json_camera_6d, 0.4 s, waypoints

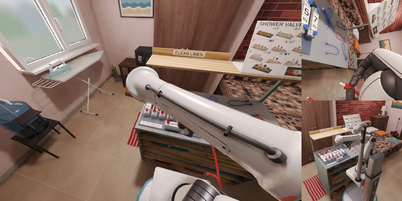R 189 124 401, 43 89 18, 81 -46 37, 0, tips 26 51 155, 26 78 157, 9 64 89, -15 61 79, -32 60 72. Base. Head 14 43. Camera 1541, 0 -73 -69
{"arm": {"position": [0.189, 0.124, 0.401], "rotation": [-0.409, 0.009, 0.912, 0.807, -0.463, 0.367], "gripper": 0.000, "thumb": [0.026, 0.051, 0.155], "index": [0.026, 0.078, 0.157], "middle": [0.009, 0.064, 0.089], "ring": [-0.015, 0.061, 0.079], "little": [-0.032, 0.060, 0.072]}, "base": [0.000, 0.000, 0.000], "head": [0.236, 0.757]}

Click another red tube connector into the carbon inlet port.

{"arm": {"position": [0.043, 0.157, 0.431], "rotation": [-0.667, 0.113, 0.737, 0.522, -0.634, 0.570], "gripper": 0.000, "thumb": [0.030, 0.077, 0.139], "index": [0.031, 0.055, 0.143], "middle": [0.009, 0.064, 0.089], "ring": [-0.015, 0.062, 0.079], "little": [-0.031, 0.060, 0.072]}, "base": [0.000, 0.000, 0.000], "head": [0.236, 0.757]}
